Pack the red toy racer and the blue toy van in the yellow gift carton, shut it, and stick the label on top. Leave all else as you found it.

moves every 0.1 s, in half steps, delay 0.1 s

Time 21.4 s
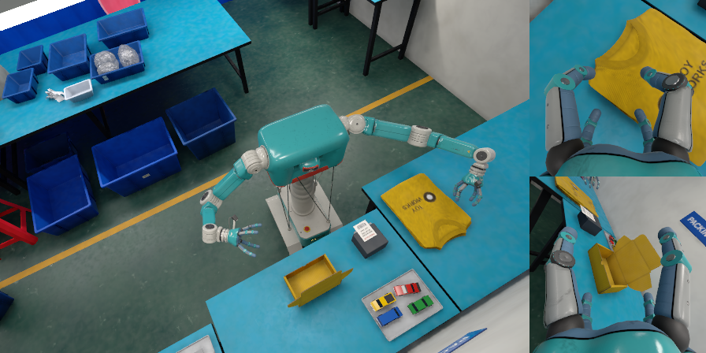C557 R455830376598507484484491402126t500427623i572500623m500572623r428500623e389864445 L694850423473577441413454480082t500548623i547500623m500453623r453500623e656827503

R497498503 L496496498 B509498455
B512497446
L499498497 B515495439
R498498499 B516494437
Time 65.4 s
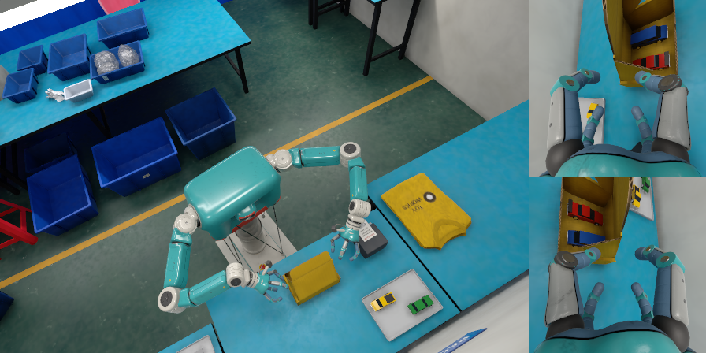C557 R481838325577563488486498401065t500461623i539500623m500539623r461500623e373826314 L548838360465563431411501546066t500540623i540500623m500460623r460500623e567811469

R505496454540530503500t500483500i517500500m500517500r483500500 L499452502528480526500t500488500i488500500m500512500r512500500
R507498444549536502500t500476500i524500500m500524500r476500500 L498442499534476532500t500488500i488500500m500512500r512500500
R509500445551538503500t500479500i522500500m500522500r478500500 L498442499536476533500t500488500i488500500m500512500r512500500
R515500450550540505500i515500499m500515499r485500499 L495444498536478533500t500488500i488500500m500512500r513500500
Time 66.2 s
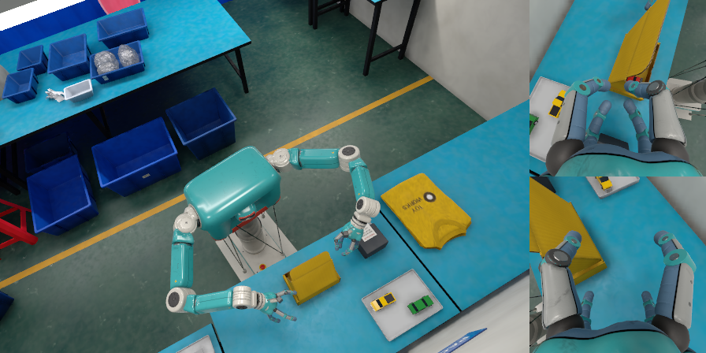C557 R487839306571571496444553436121t500433623i567500623m500567623r433500623e382828314 L545820359455573449413452509030t500522622i522500622m500478622r479500622e563800456

R572524490550538505500 L444482473525484522500t500491497i488500495m500512495r513500495
R579526495549538502500 L434492466522484520500t500500501i500500501m500500501r500500501e481484454
R578526497548538501500 L425498462520486520500t500500501i499500500m500501500r501500500
R577526499547538503500 L421498461519486517500t500497499i495500498m500505498r505500498
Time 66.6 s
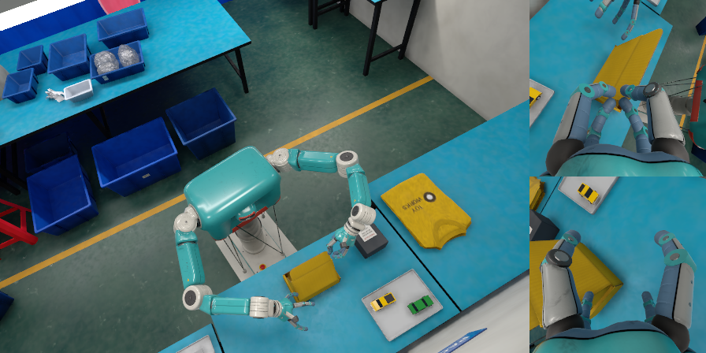C557 R502845303569572505430568479122t500432623i568500623m500568623r432500623e399830318 L534817353448573457423438488013t500514620i512500619m500488619r489500620e559797446

R576524501544536504500 L423498462521486518500t500500501i501500501m500499501r499500501
R562522512532526501500 L424500464519486517500t500502501i504500502m500496502r495500502
R547520523518514499500 L426500465515488515500
R533516530507506499500e539538535 L431500468510492511500i504500502m500496502
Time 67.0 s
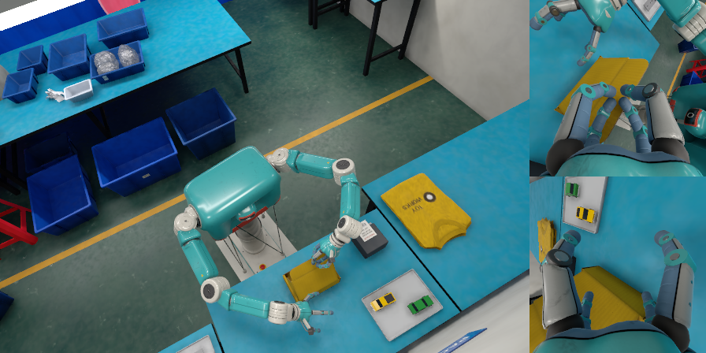C557 R518851304569571511428567519122t500432623i568500623m500568623r432500623e416830325 L517817344442572462434431470015t500515622i513500621m500486621r487500621e554795435

R524512530e538552538 L439500471i502500501
R519516530500502500500e530546535 L446502474501498503500
R518512530e526532531 L453502477
R512506518e515518520 L473500488500500500500
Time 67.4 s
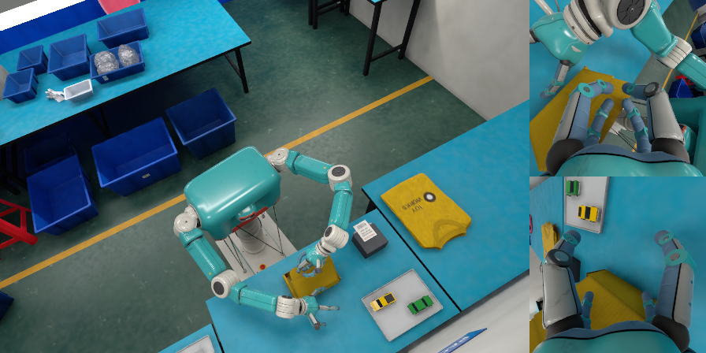C557 R525855311570571512429566524122t500432623i568500623m500568623r432500623e424839333 L503818338439570463439429464022t500517623i517500623m500482623r483500623e548795427

R503500508 L490496498
hold
hold
hold
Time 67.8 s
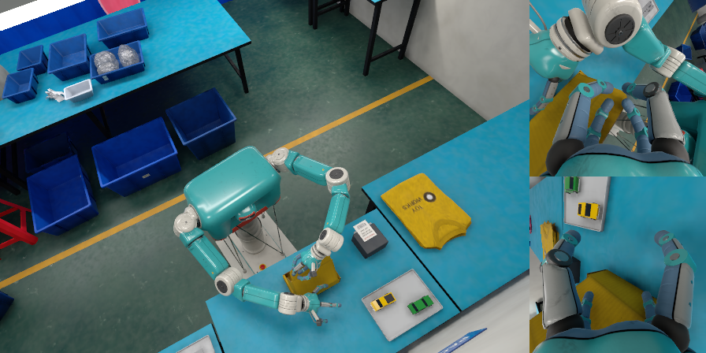C557 R526857313570571512429566524122t500432623i568500623m500568623r432500623e426841335 L500818336439571463440429464022t500517623i517500623m500482623r483500623e546795425

hold
R497494512e506516511 L494504519498502499500t500496500i496500500m500504500r504500500
R493492516e509532524 L488512536495506496500
R491494516498498499500e505528518 L486518542488512493500t500496500i496500500m500504500
R493494512496496500500 L484522541483518490500t500496500i495500500m500505500r504500500
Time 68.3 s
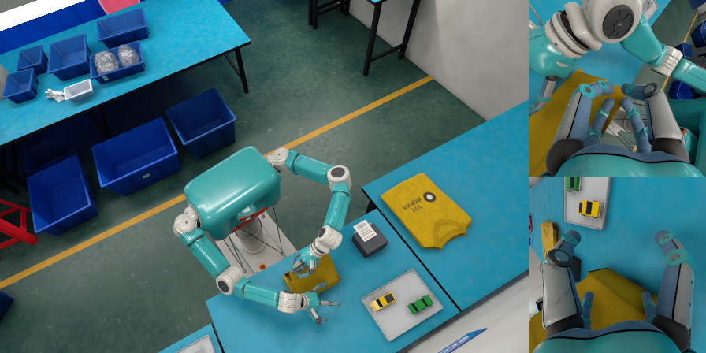C557 R526856315570571512429566523122t500432623i568500623m500568623r432500623e427844337 L498819339439571463438429466017t500515623i515500623m500484623r485500623e549795428

R496496509494494499500 L482526540478524486500t500498499i496500498m500504498r502500499
R500494511492494499500 L483526538473528482500t500494497i490500495m500510495r509500496
R499496508492494499500 L481528538471530483500t500489494i484500491m500516491r515500492e519514526
R499496508492492499500 L481528538472532483500t500488494i484500491m500516491r516500491e517514525
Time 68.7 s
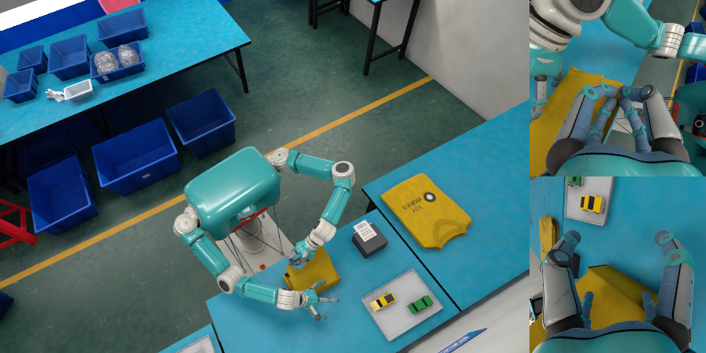C557 R525856317570571511428568518122t500432623i568500623m500568623r432500623e426846338 L495825348441571462427433489008t500511622i510500621m500490621r490500621e554798434

R500496509492492499500 L485532535473530482500t500493497i490500495m500510495r509500496
R499496508492492499500 L486534531471530481500t500501501i501500501m500500501r499500501
R499494508492492499500 L487534529471530481500t500503503i505500504m500496503r495500504
R499496508492490499500 L488534527473530482500t500501500i501500500m500499500r498500501
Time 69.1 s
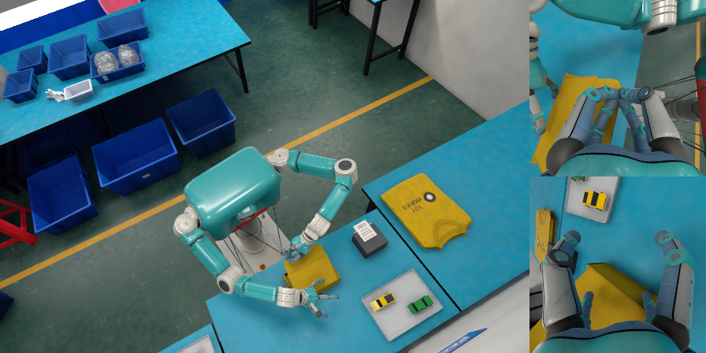C557 R525855319570571511428569509122t500432623i568500623m500568623r432500623e426847338 L491832355441571460419445521002t500508621i506500620m500492621r494500620e558801439

R499496508492492499500 L488534527471530481500t500501501i503500502m500498501r496500503
R499496508494494499500 L489534526471528481500r496500502
R500498504496496498500 L492528518471526481500t500501501r495500503
R499498502 L495524511470526478500r495500503
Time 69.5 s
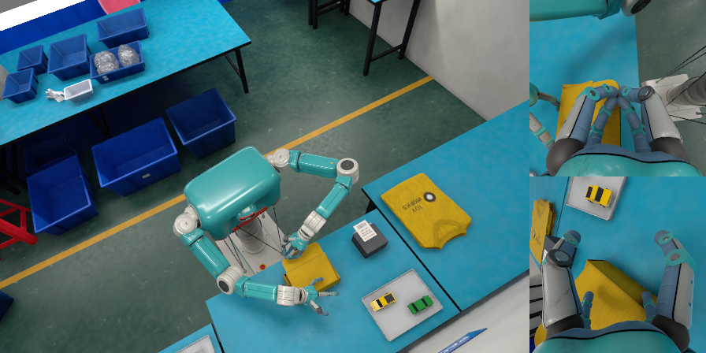C557 R525855320569571511428570501122t500432623i568500623m500568623r432500623e426847338 L489840361443570458420465549007t500510623i510500623m500490622r492500622e560806443

L499522506468524477500r494500503e506508511
L501522503468524477500e505506509
L502522501469524476500r495500502
L503522497469522476500r495500502
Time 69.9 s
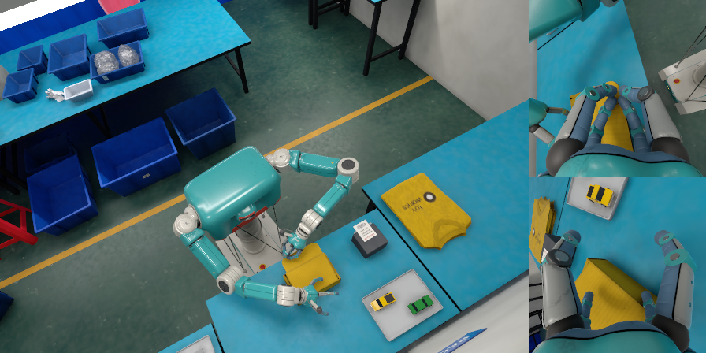C557 R525855320570571511429570500121t500432623i568500623m500566623r432500623e426847338 L488846362446569452428491569008t500511623i511500623m500489623r490500623e561808445

L504522495469522476500
Rm500502500 L506522492471522476500
L507524490473518477500
L509522484473512482500
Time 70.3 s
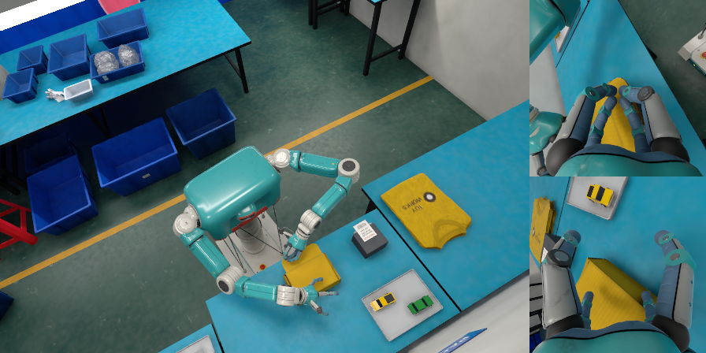C557 R525855320570571511429570500121t500432623i568500623m500567623r432500623e426847338 L490851361450567445442521579008t500511623i511500623m500489623r488500624e562811446

L509516480484498493500
Rm500501499 L510508478498484505500r498500501
Rm500501499 L507502479504474515500r498500500
L506502481506470522500
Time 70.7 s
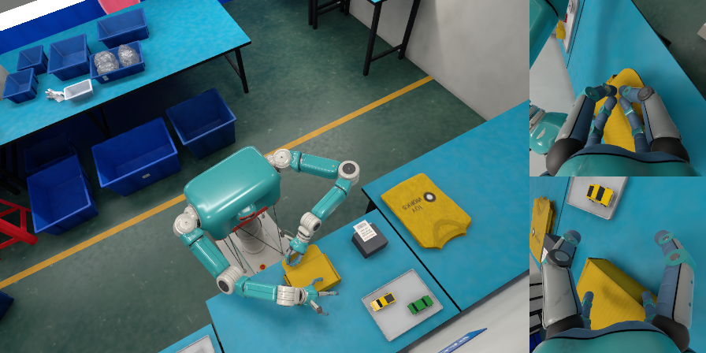C557 R525855320570571511429570500122t500432623i568500623m500568624r432500623e426847338 L492855356454564438443533575008t500511623i511500623m500489623r488500624e562815446

L505500485508468527500r499500500
Rm500502499 L502498486510468531500
L501498487512470532500
Rm500502499 L502496490511472529500
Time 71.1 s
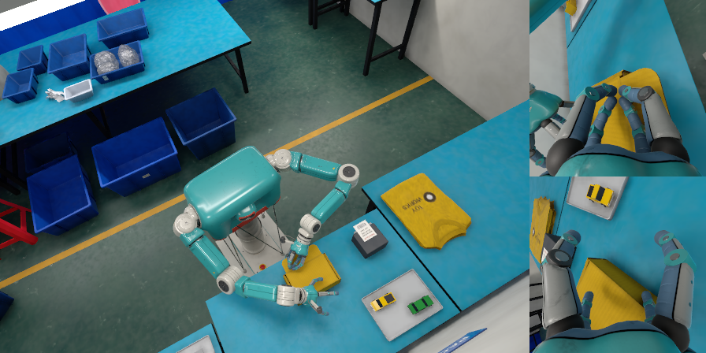C557 R525855320570571511429570500122t500432623i568500623m500567623r432500623e426847338 L493855352458559431422516561008t500511623i511500623m500489623r488500623e562820445

L500496496507482518500
hold
R499496502500500500500 Lr499500500
Rm500502500
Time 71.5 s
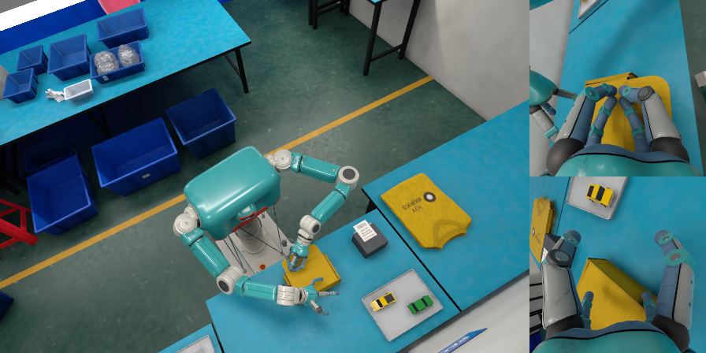C557 R525855320570571511429570500122t500432623i568500623m500568623r432500623e426847338 L494855351459557429414500550008t500511623i511500623m500489623r488500623e562824445

L500496500502500501500t500504500i504500500m500496500r495500500
L503480493515500506500t500507500i507500500m500493500r491500500
L508460486529500513500r490500501
L509452480534500517500r491500501
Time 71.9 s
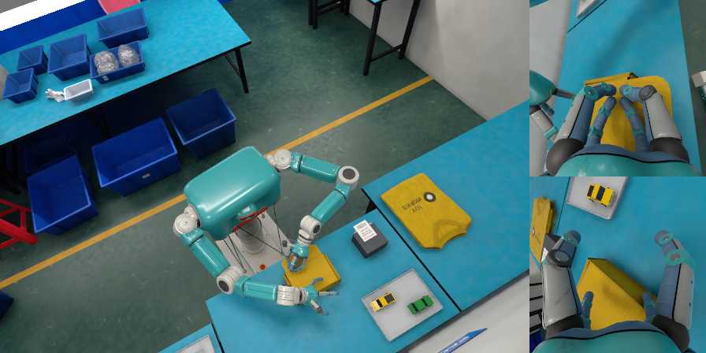C557 R525855320570571512429570500124t500432623i568500623m500569623r432500623e426847338 L494854350458560432414496550014t500514623i513500623m500487623r486500623e561821443

Rm500499500 L510454478536500518500r494500500
L510454476536500518500r498500500
L511456474536500518500r502500500
Rm500499500 L509458480533498519500r504500500
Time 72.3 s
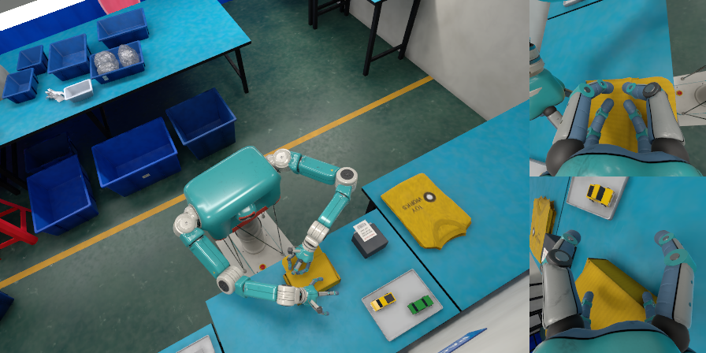C557 R525855320570571511429570500123t500432623i568500623m500569623r432500623e426847338 L497844346449570449416472546022t500518623i517500623m500483623r478500623e558814436

L503460488531494518500
L489460510529484519500
L477460532527474518500
Re501500498 L472460544527470518500e510464526
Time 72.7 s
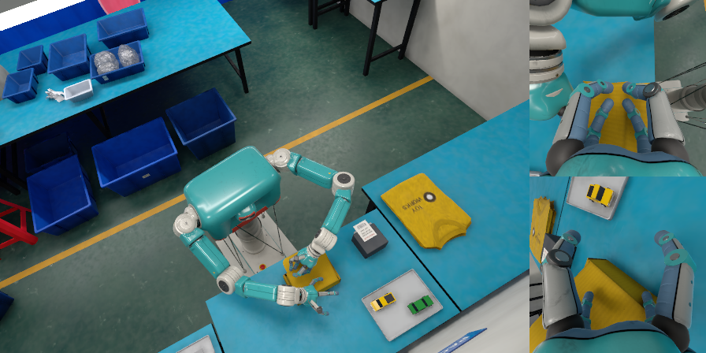C557 R525855320570571512429570500122t500432623i568500623m500568623r432500623e426847338 L497836344441572464419450532022t500518623i517500623m500482623r482500623e554811430

L473462543523472517500
L482476525513484510500
L494490508505496504500
hold
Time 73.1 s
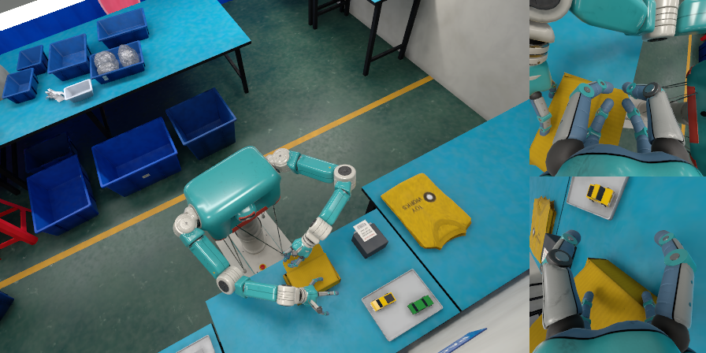C557 R525855320570571511429570500122t500432623i568500623m500567623r432500623e426847338 L492829351439571464422438508022t500518623i517500623m500482623r482500623e556805434

L499498502
L498500504498502499500t500495500i495500500m500503500r504500500
L496510514491508496500m500504500r505500500
R498498499 L496522524484516491500t500494500i495500500r505500500
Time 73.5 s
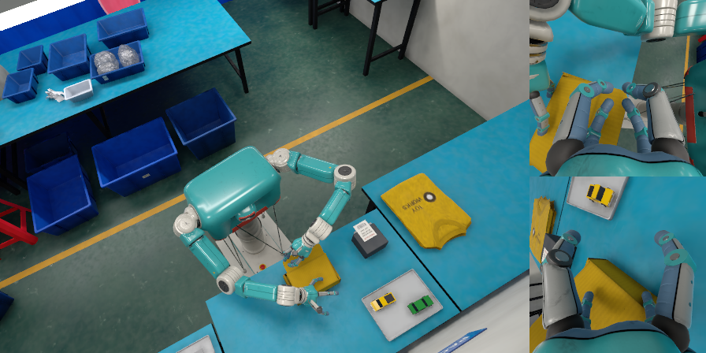C557 R525855320570571511429570500122t500432623i568500623m500567623r432500623e426847338 L492829352439571464423437508021t500517623i517500623m500483623r483500623e556805434

L495528531483520490500i496500500m500504501r505500500
R499498497 L493528530481520489500t500498499i497500499m500502500r502500499
L492530529480522487500t500494497i491500496m500508496r509500496
L492530527480524487500t500499500i499500500m500503500r501500500
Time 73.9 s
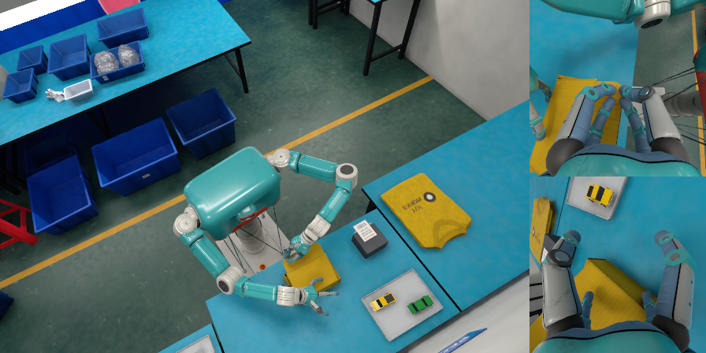C557 R525856320570571511429570500122t500432623i568500623m500567623r432500623e426847338 L491835357439570463421445526011t500511623i512500623m500487624r488500623e559809439

L492532523478526486500
L493534521474528484500t500502501m500499502
L494534519472528483500
R498496504 L493534516472528483500m500498501
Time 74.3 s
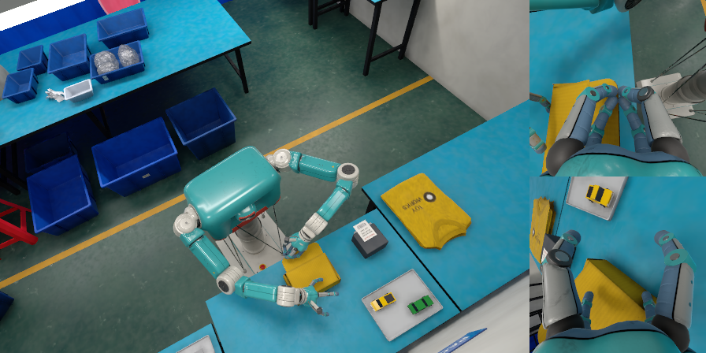C557 R525855320570571511429570500122t500432623i568500623m500567623r432500623e426847338 L489843362440571463423461550006t500510623i510500623m500491623r490500623e561814442

L494536515473528482500
L495538515471528481500m500498501
L496540514471526481500e505518513
L496538514475524482500m500498501
